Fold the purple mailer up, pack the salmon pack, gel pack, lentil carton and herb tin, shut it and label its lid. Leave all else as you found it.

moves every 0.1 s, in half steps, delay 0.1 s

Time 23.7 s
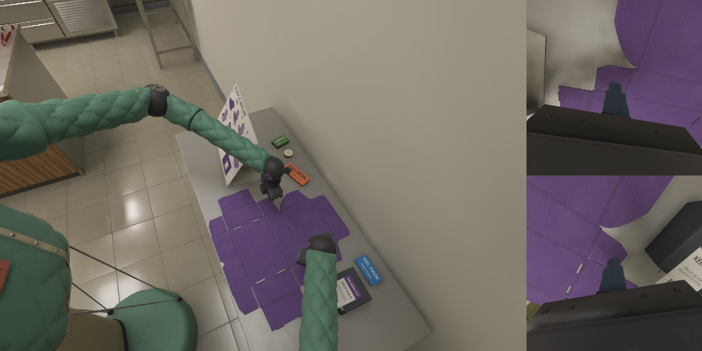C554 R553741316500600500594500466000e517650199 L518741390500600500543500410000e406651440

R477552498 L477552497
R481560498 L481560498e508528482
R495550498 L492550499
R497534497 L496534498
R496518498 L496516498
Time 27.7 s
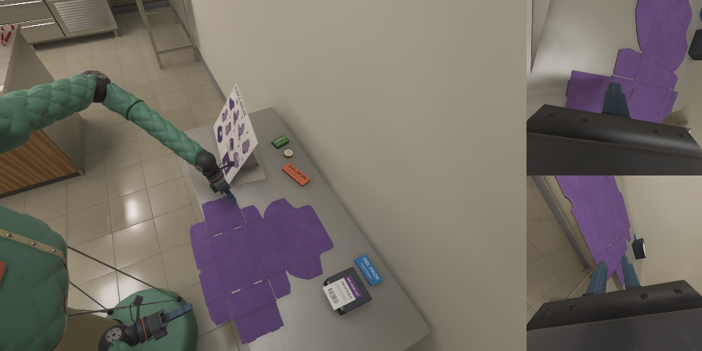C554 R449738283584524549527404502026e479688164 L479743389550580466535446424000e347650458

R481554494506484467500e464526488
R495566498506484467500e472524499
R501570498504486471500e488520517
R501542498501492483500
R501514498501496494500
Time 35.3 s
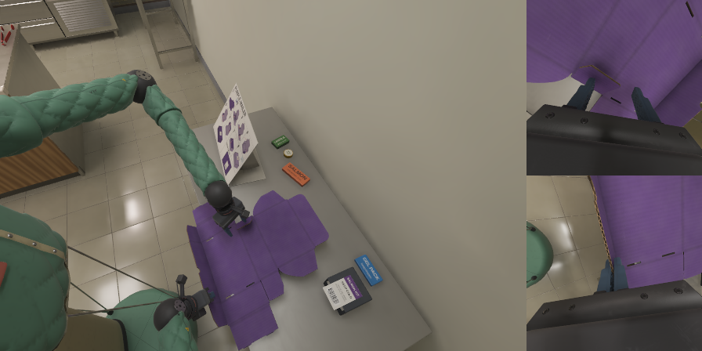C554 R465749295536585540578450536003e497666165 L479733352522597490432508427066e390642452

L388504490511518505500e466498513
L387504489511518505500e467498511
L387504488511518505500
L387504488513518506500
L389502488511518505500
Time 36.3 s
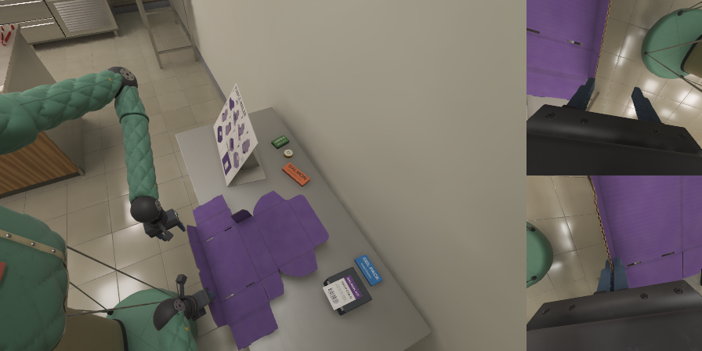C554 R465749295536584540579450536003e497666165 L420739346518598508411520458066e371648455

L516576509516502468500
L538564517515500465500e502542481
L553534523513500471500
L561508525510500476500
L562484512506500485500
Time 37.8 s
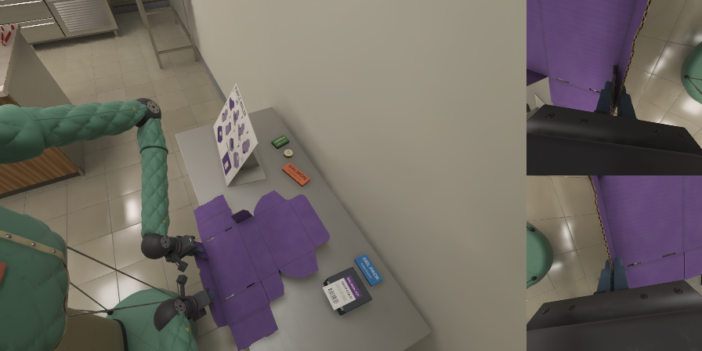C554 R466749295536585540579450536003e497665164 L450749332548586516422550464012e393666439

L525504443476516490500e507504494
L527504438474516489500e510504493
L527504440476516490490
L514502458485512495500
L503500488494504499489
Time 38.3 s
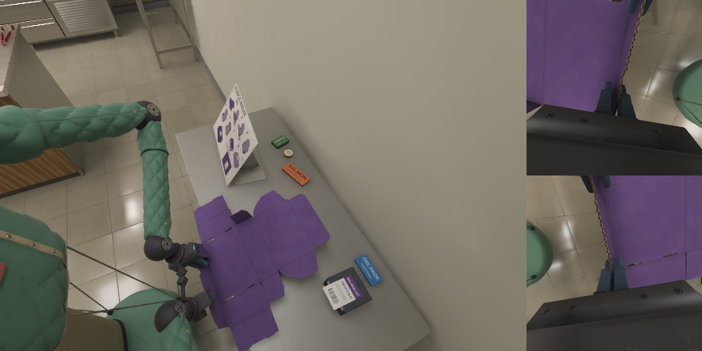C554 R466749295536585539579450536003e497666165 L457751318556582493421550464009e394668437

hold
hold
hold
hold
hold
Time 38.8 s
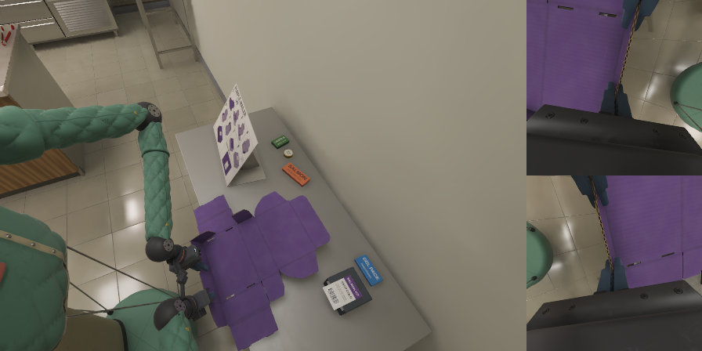C554 R466749295536585539579450535003e497666165 L457751318556582492421550464003e394668437

hold
hold
R499506502500498500538 L498498499
L499500497
hold
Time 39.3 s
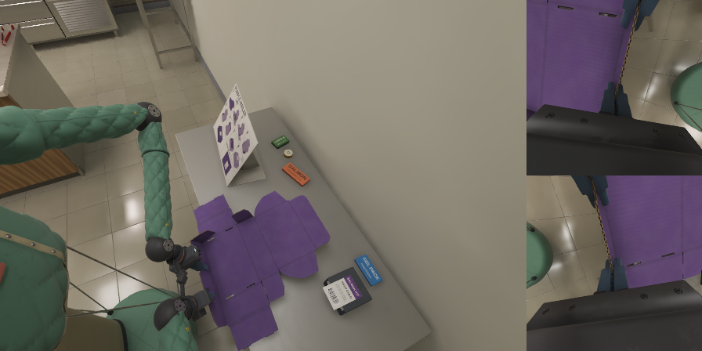C554 R466749295536585539579450536022e497666165 L457750318556582492421550464003e393668437

R502500495 L498502499
R521492463502498501500
R541488433504498502500e492438424
R552484427504498502500e490426419
R556478442504498502500e490430432
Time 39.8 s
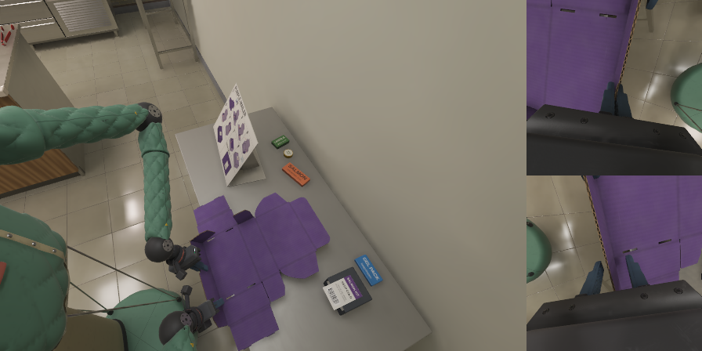C554 R475747282534584542579450536041e495655152 L457750317557582492422551464003e393668437

R555472479505496502500
R550468515505496502500
R535468544505496502500
R521472562505498502500
R499482567504498502500
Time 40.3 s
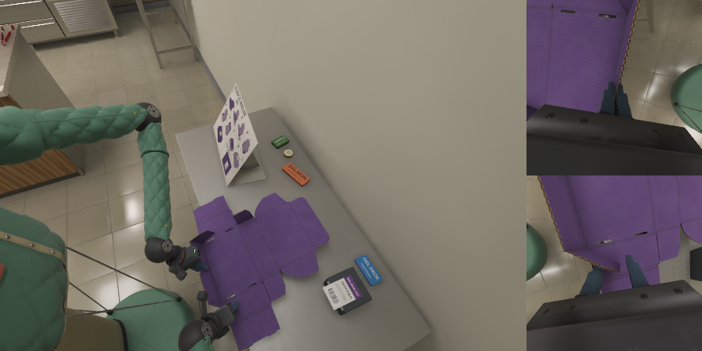C554 R485741288531583547579451536041e498648150 L457750317557582493422551463003e393669437

R482488566504496502500e528522556
R462500557506496501500e519530552
R450512544506498501500
R440522526
R445518511501500503460
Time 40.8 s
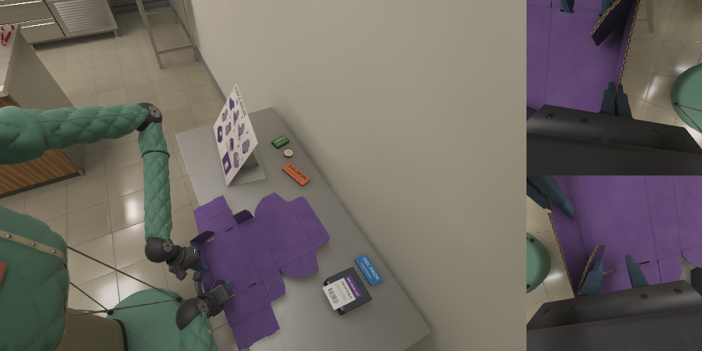C554 R474744301528582551579450536040e500657162 L457750317557582492422551464003e393669437

R476482505501508512500
R514442502503518523500
R538432497502522529500e521442483
R549444493502522529500e519440482
R558464486502522529500
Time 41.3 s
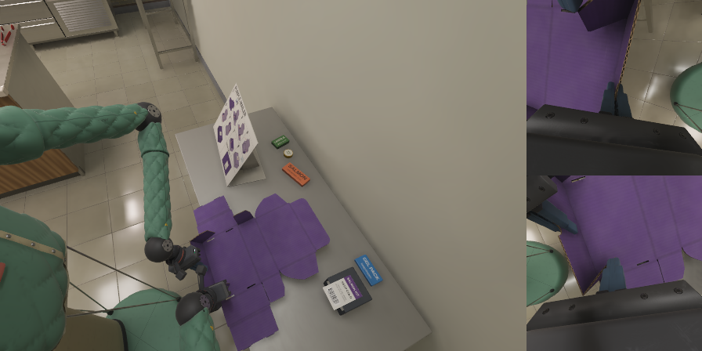C554 R479732301519585548592467522000e502649159 L456750317556582492421550464003e393668437

R565486481502520529500
R575502474502522529500
R577510473503522528500
R578512471503522528500
R578512471503522528500
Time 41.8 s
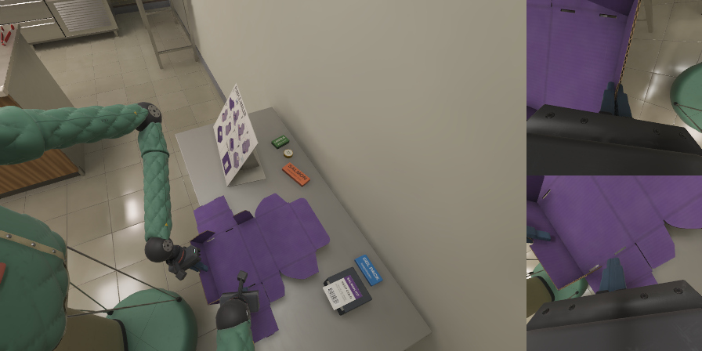C554 R500733294505588548600493502000e501639151 L456750317556582492421550464003e393668437

R580514472502522529500e507470494
R580514472502522529500
R580514472503522528500
R574518476503520528500
R565532487502522529500
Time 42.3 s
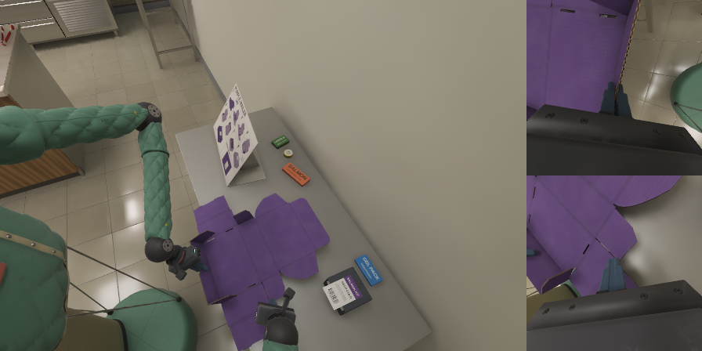C554 R524738287490585551595524480000e502634149 L457750317556582492421550464003e393668437

R553542499503520528500
R527530503502512516500
R505508502
R497496501500502500500
hold
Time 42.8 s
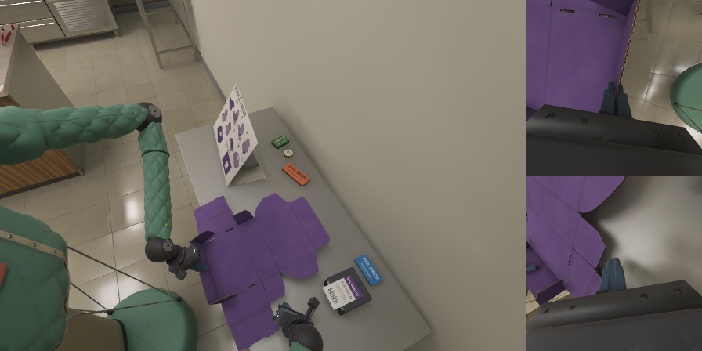C554 R530744287485583553590534472000e502638152 L457750317557582492422550464003e393668437

R495500502
R493516510
R492532518e512522532
R492540523e514526537
R493538521e511528535
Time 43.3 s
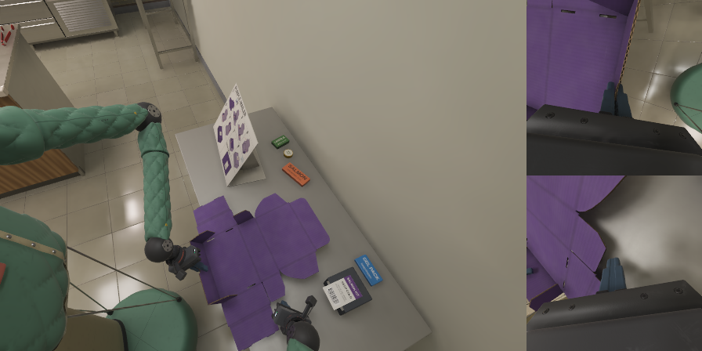C554 R528751291485583553590534472000e504641156 L457750317557582492422550464003e393669437

R489518515
R489494510
R485468509499504502500
R482442505497512507500
R478432510495516511500
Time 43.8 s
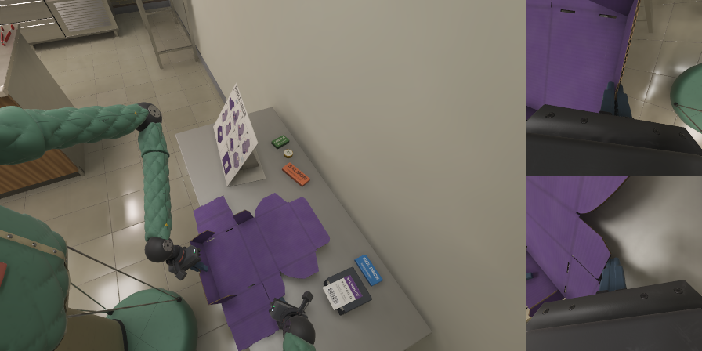C554 R525745293485584553587537467000e504640156 L457750317557582492422551464003e393669437

R475436517495516511500e511476505
R472440529494516513500e517480516
R470448539491516516500e522486529
R468460547486518516500
R469472554483520514500
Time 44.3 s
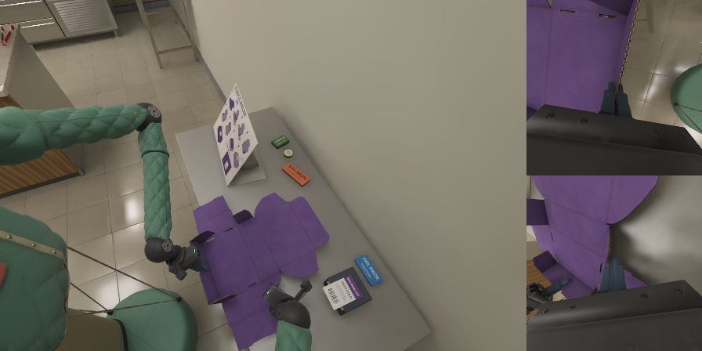C554 R518732302482586547575543449000e508634160 L457750317557582492422551463003e393669437

R470488559480520515500
R472500560478520514500
R478516556477522512500
R482528551478524510500e529516589
R488538543478524510500
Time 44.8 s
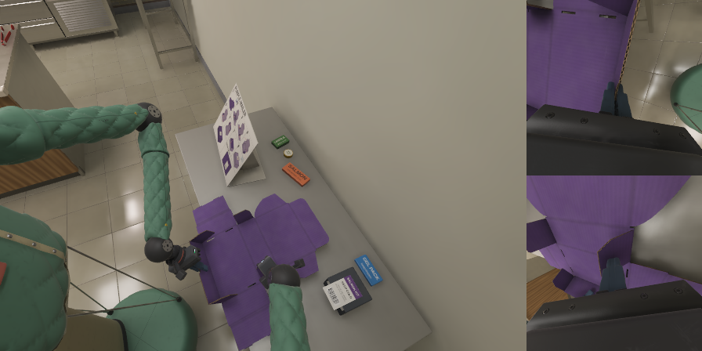C554 R512735316480592534558539429000e516637180 L457750317557582492422551463003e393669437

R494542534475524511500
R499542522474522510500
R501530513472520509500 L499506502498500504500
R501482507471512511500 L502500501494500515500
R502430501472502514540e521464551 L502494501489500526500
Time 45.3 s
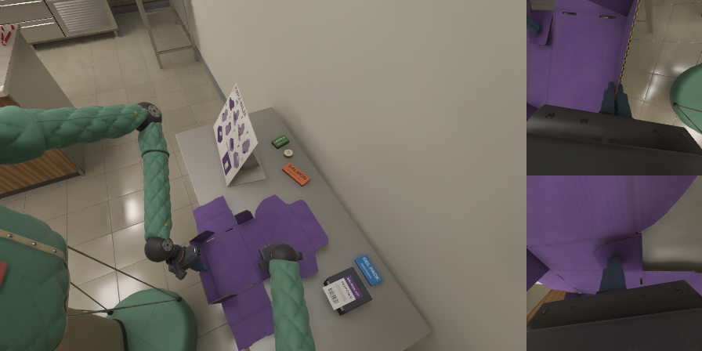C554 R512742321475596514540524411000e520640197 L457749317554584490420547462003e394667438

R513416495473496517540e521454546 L504492500486500531500
R529428489472494518540 L505492502486500531500
R554452482472496518529 L505492502486502531500
R570476474472496518500 L505492502485500533500
R566500470476496516500 L505492502485500533500e537452505
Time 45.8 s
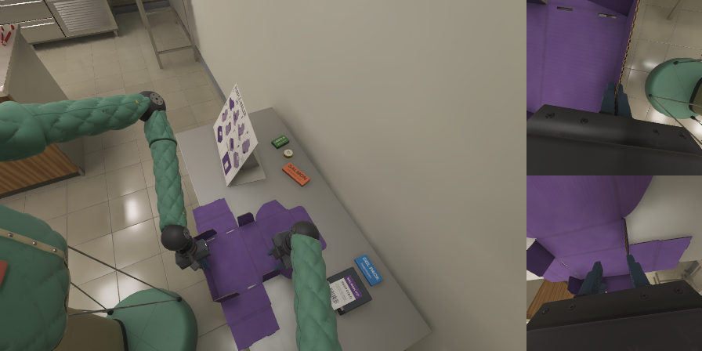C554 R524727318460591489540506409044e524631208 L458747318528594479411517459003e400656441

R548516471479496513500 L507490503487500529500
R521514481 L503490499492500518500
R503502493
R497498497498500499500 L495498498
L496498498499500502500
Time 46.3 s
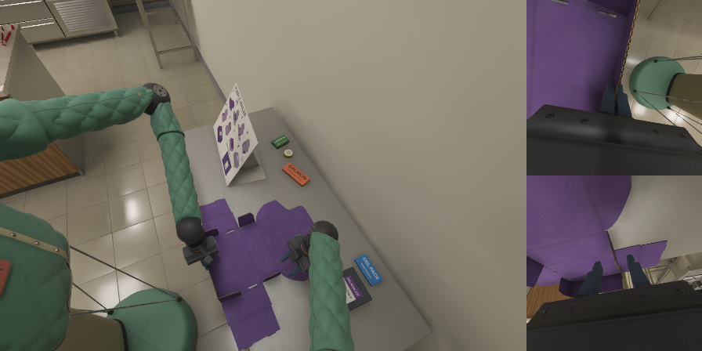C554 R530730314454587479542500409044e524632212 L460745319516595473409503458003e404651442

R498498499
hold
L498500499
hold
L497500501
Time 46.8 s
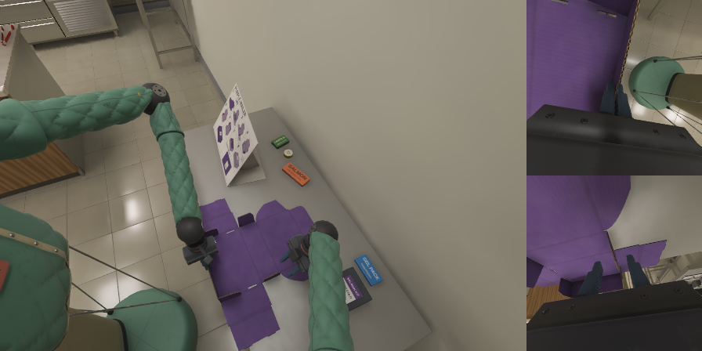C554 R530730314454586479542500409044e524632213 L460746319515595473409502458003e404650442

hold
hold
L496500498
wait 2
R482528496e496518518
R467556494500498500500e493530521
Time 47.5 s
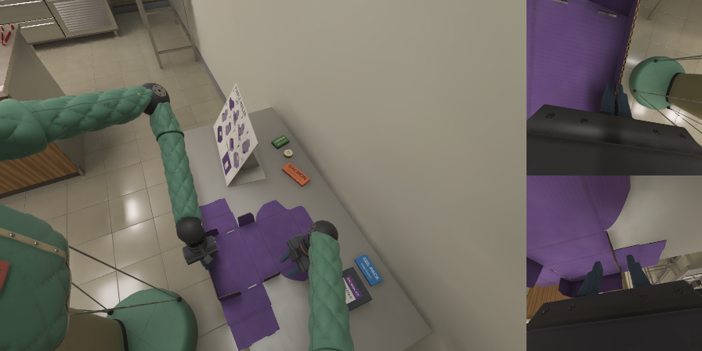C554 R530731314455587479541500409044e524633213 L460746319515595473409503458003e404651442

R461562494
R466552494
R478532495
hold
R498498499
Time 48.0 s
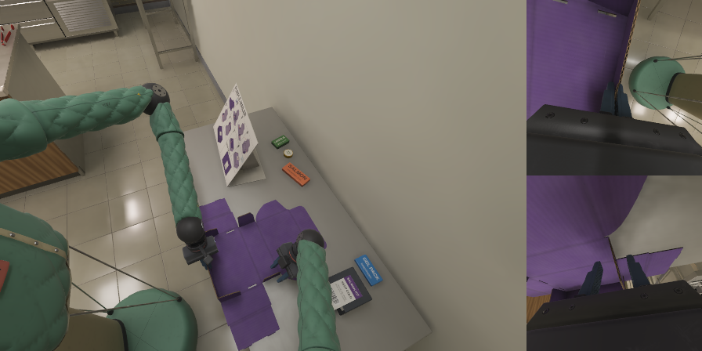C554 R523744313455586479542500409044e522639214 L460746319515595473409503458003e404650442

R496498498500500500460
R498498499500500500460
R498496499500500500462
hold
R497496497502500496500
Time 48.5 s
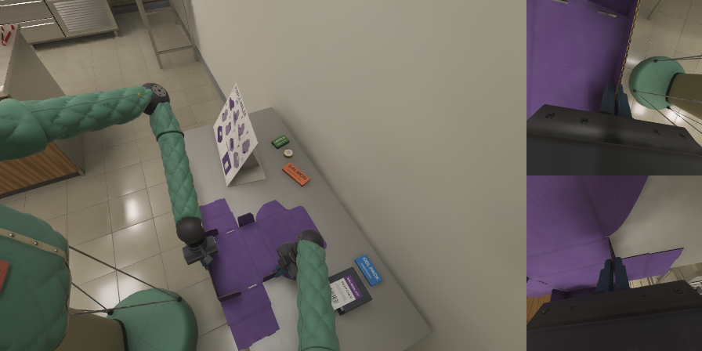C554 R522744313454586479542500409002e522639214 L460746319515595472409502458003e404651442

R493490495507500484500
R488484493512500473500
R484484491516500468500
R484484493517498466500e502476466
R484484493515498465500e502476470
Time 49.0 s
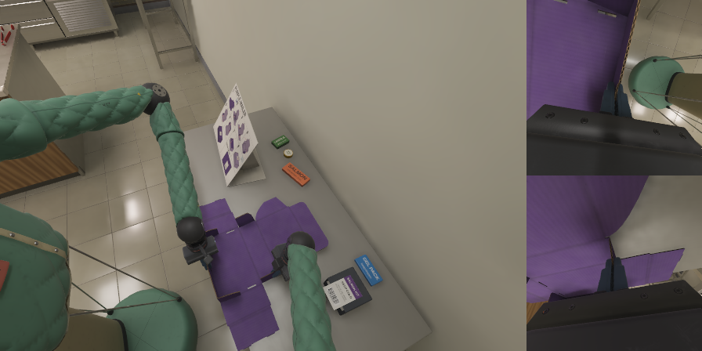C554 R520742311473596488542500409002e523633203 L459746319515595472409502458003e404650442

R482486492515500465500e500482471
R482488492515500465500
R480490491515498465500
R478492490515498467500
R477494488515498467500
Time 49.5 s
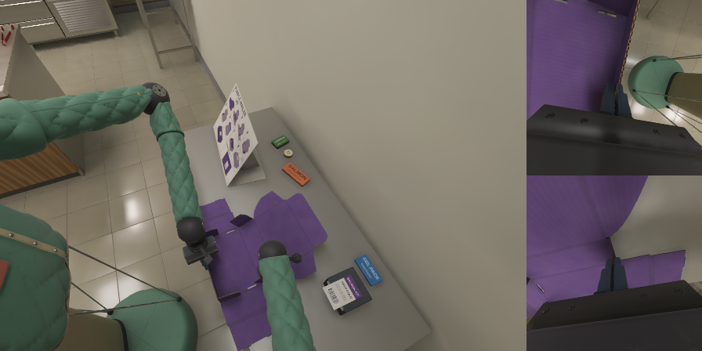C554 R515738309510599504542500409002e522630193 L459746319514595472409501458003e404650442

R477496488515498465500
R476500490515498467500
R476502490515500467500e489530486
R476504490514500469500e488532488
R476508490514498469500e486538492
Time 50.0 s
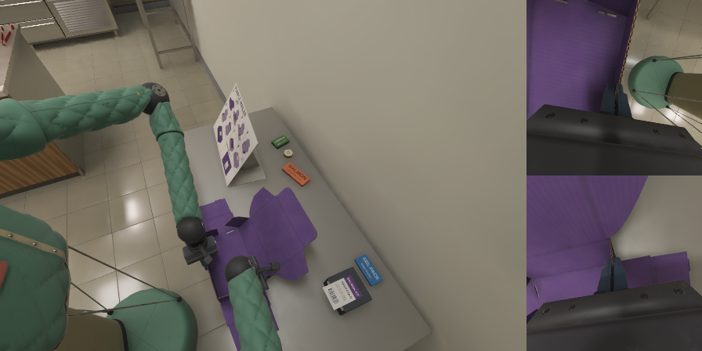C554 R510737307542589520542500409002e519636186 L459746319514595472409502458003e404650442

R476510490514498469500e485540494
R476512490513500471500
R479514488513500471500
R479516488510500472500
R479520488510500472500e484546506
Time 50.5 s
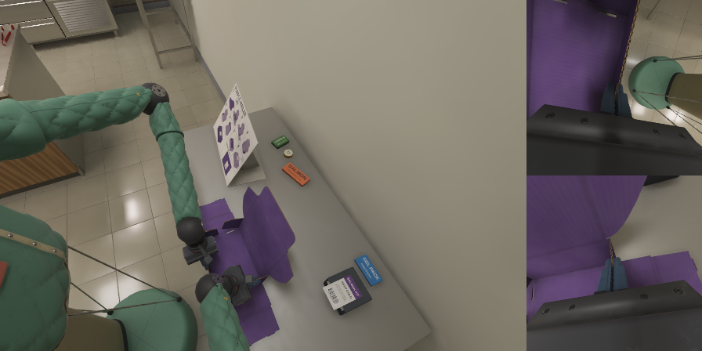C554 R505738305568566532543501410002e513649183 L460746319515595473409502458003e404650442

R481522489512500473500e484544511
R483526490512500473500e482546512
R490522493504502486500
R497516497498502499500
hold
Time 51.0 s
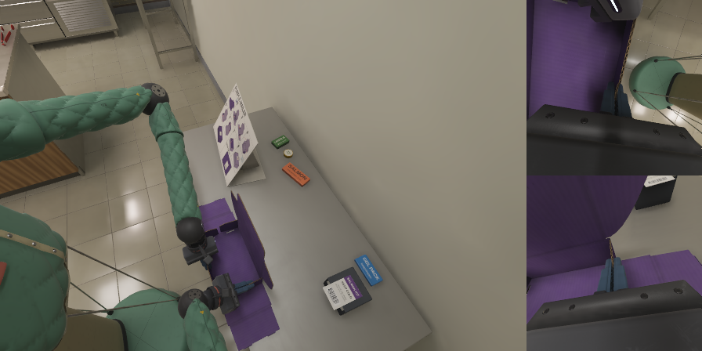C554 R501740303580546538542501409002e510657184 L460746319516595473409503458003e404651442

hold
L498496499499500502529
hold
hold
hold
hold
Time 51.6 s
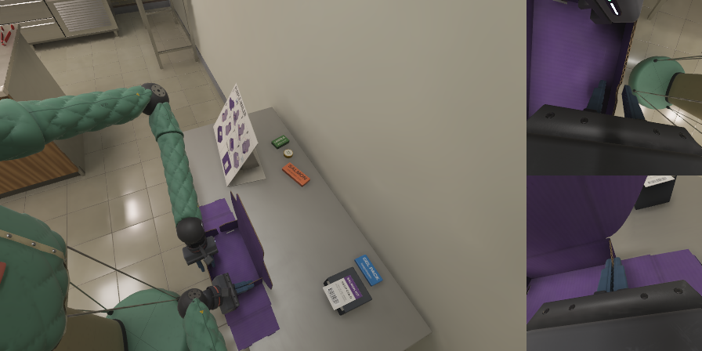C554 R501740303580546538542500409002e510657184 L460746319515595473409502458032e404650442

hold
L498480499499492497500
L498446499497478492500
L495424502496468489500
L491424505496466489500e465498520
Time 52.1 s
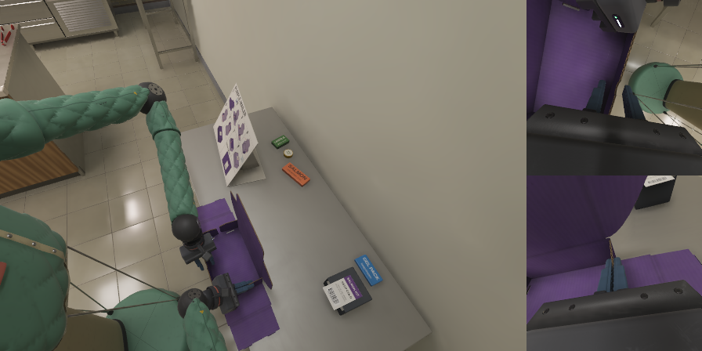C554 R501740303580546538542500409002e510657184 L459736319523594474417505445032e399651444

L479444513496466489518
L462470527494466489500
L447490540494466489500
L438500547496464489500
L436506551497464488500e391518524
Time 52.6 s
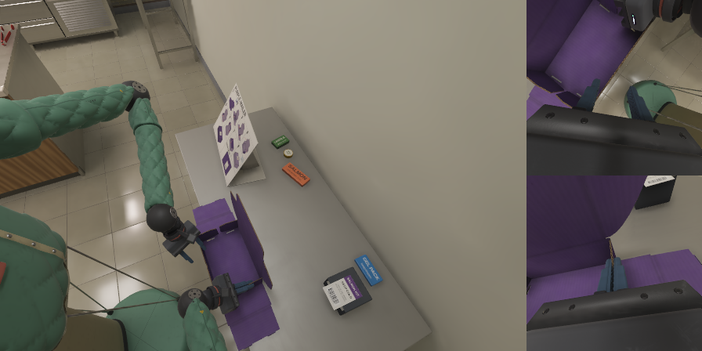C554 R501740303580547538542500409002e510657184 L447729329542589481443510419050e377655451

L439510554497464488500e392508522
L447512555494466489500e396502518
L455516559496466489500e400500515
L458520565496464489500e403494512
L465520565497466488500e413490510
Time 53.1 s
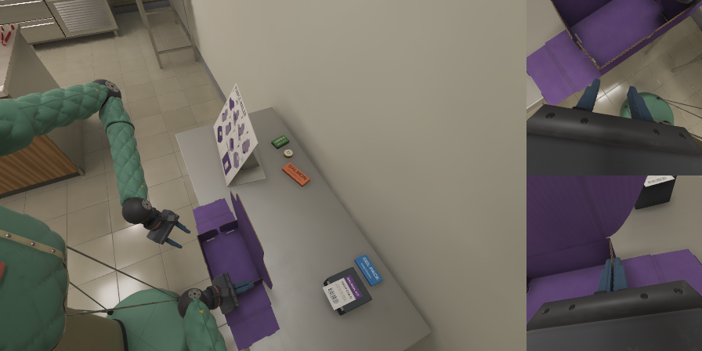C554 R501740303580547538542500409002e510657184 L435733343554584492470510405050e348656455

L464524567497466488500e416488507
L467524566496466489500e426486505
L470524568496464489500e435484504
L470528568497464488500
L475532561497466488500
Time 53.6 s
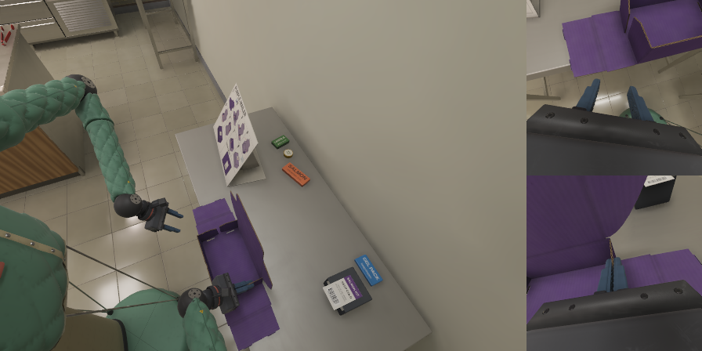C554 R501740303580547537542500409002e510657184 L426740363562578509504508400050e327653456

L480540559496466489500
L487546553496466489500
L493556551496464489500e492524488
L507558544496468489500e507530488
L527556543497476492500
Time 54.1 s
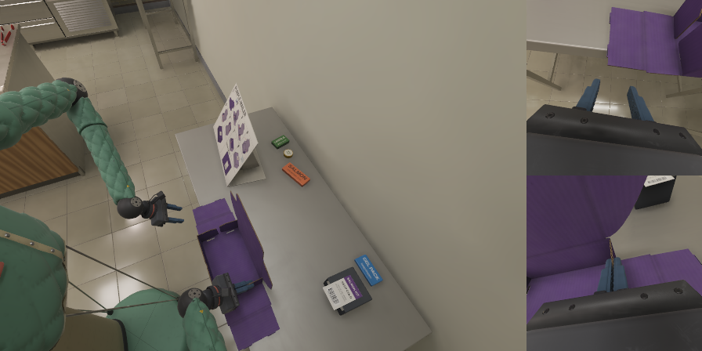C554 R501740303580547537542500409002e510657184 L424756379564572527538501408050e322657453

L546550540500484496500
L560540533
L553506523
L526452509500500500500e513476515
L506416496e503462519
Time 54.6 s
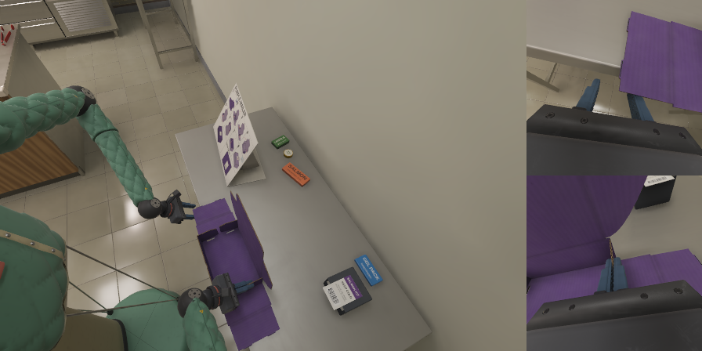C554 R501740303580547537542500409002e510657184 L435756386564571530542500409050e327660452

L509410484e502470516
R501512498 L517416471e514486508
L524420460e527500503
L531428450e540514498
L536432444e553524493
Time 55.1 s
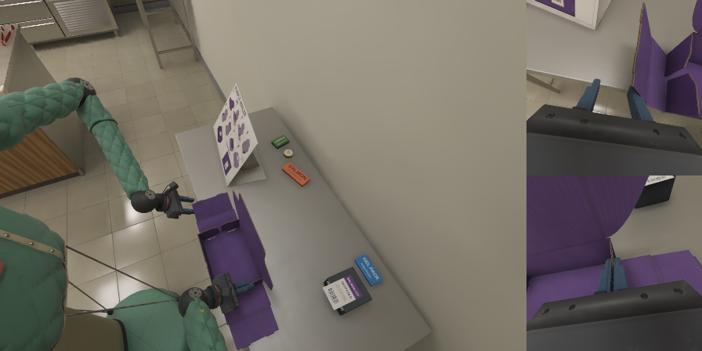C554 R501740303580548537542500409002e510657184 L440737378564571530542500409049e331657454

L538438438499500502500
L543446438498500505500
L551450444496500509500
L560452454494500515500e592520486
L567462457491500520500e600514485
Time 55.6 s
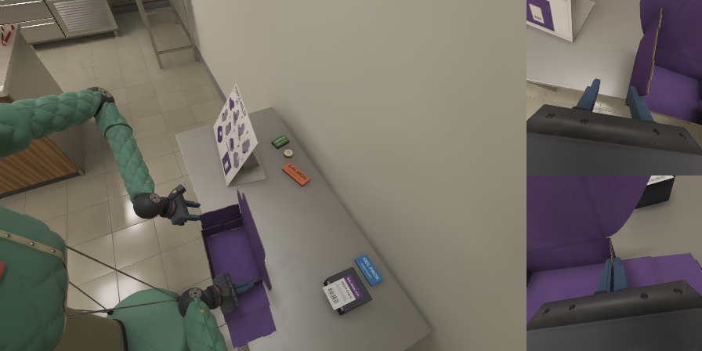C554 R502740303580547537541501409002e510657184 L453723364559576528542501409049e350664451

L571478457487500525500e604514478
L571504453487498525500e602520473
L560536454488498523500
L538542464491500516500
L514522482
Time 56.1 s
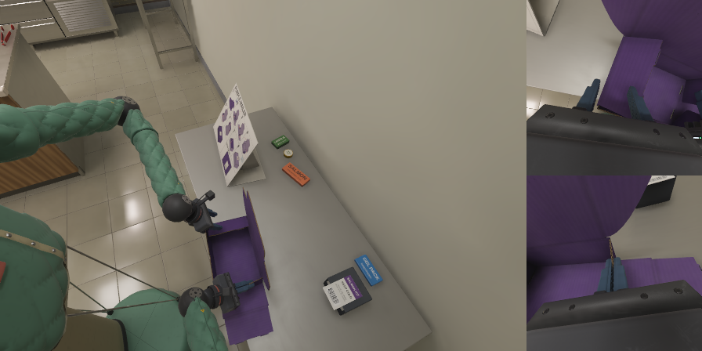C554 R502740303580548537542500409002e510657184 L469726354542589520543500409049e372670444

hold
hold
L500522509500516500500
L505548519500528500500
L506564520500524500500
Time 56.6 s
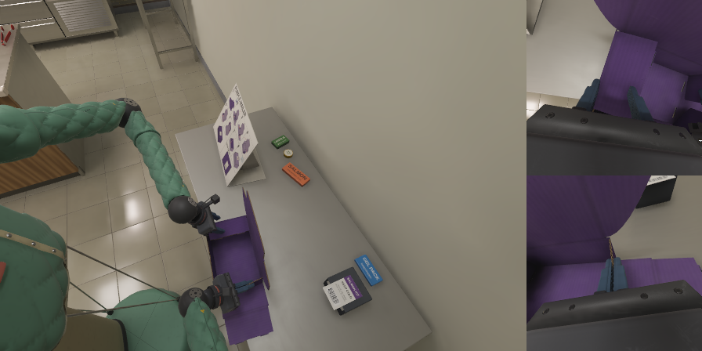C554 R502740303580548537542500409002e510657184 L470732355543589515533500406050e370669445

L510568513500512500500e496506498
L512586507e506520487
R502500501500500500500 L502500501500500500500e504498500
L506502501
hold
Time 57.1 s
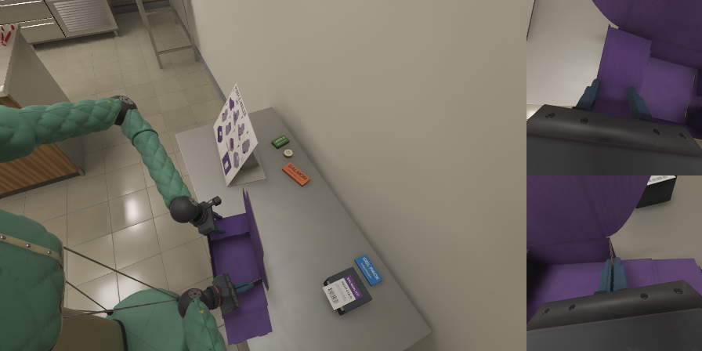C554 R502740303579548538542500409002e510657184 L471734356544588515529502404050e370668446

L504502500
hold
L496502498498500499522
L497496501497504501500
L502490505496506500500
